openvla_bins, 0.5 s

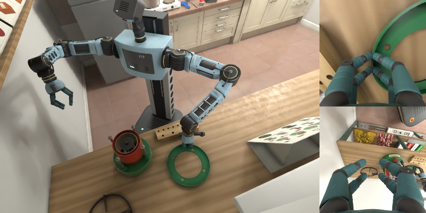R -490 -13 869, 29 83 47, 86 -44 25, 26, tips 18 -21 131, 19 21 131, -19 21 131, -19 -21 131. L 160 221 977, 8 62 78, -4 78 -62, 0, tips 18 6 130, 19 -7 131, -19 -7 131, -19 6 130. Base. Camera 1650, -9 -62 -78

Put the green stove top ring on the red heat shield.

128 128 128 128 128 128 59 128 128 128 128 128 128 128 128 128 128 128 128 129 127 130 128 128 128 39 128 154 138 128 92 146 128 92 147 128 162 145 128 128 128
